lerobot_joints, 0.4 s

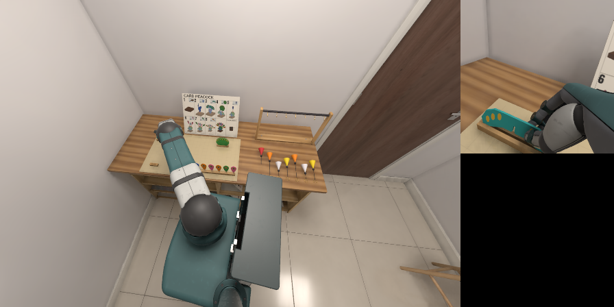R joints 51 84 54 -4 43, 571 -568 842, 49 5 -87, 11 -99 0, 0, tips 15 39 123, 21 52 125, 4 52 125. Torso joints 776. Base. Head -78 54. Camera -44 101 1718, 12 -57 -81, -98 -21 0
{"j1.pos": 50.6, "j2.pos": 84.3, "j3.pos": 54.0, "j4.pos": -4.4, "j5.pos": 43.0, "grip.pos": 0, "thumb_x.pos": 15.2, "thumb_y.pos": 38.8, "thumb_z.pos": 123.5, "index_x.pos": 21.4, "index_y.pos": 52.1, "index_z.pos": 124.7, "middle_x.pos": 3.9, "middle_y.pos": 52.2, "middle_z.pos": 125.4, "t1.pos": 775.8, "forward.pos": 0.0, "left.pos": 0.0, "turn_left.pos": 0.0, "pan.pos": -77.8, "tilt.pos": 54.4}

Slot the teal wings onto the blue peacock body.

{"j1.pos": 51.5, "j2.pos": 66.8, "j3.pos": 82.8, "j4.pos": -15.0, "j5.pos": 40.8, "grip.pos": 0, "thumb_x.pos": 16.2, "thumb_y.pos": 49.8, "thumb_z.pos": 119.5, "index_x.pos": 20.2, "index_y.pos": 46.1, "index_z.pos": 122.5, "middle_x.pos": 4.2, "middle_y.pos": 48.3, "middle_z.pos": 123.6, "t1.pos": 775.7, "forward.pos": 0.0, "left.pos": 0.0, "turn_left.pos": 0.0, "pan.pos": -77.8, "tilt.pos": 54.4}
